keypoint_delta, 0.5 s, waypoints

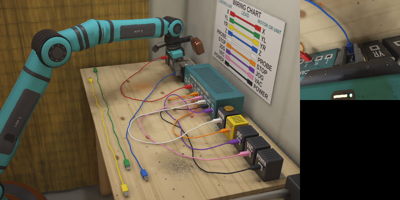R 128 697 1562, 15 99 4, -27 0 96, 23. Camera 1587, 0 48 88, 100 0 0

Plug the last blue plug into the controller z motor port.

R476448428492500491508500493
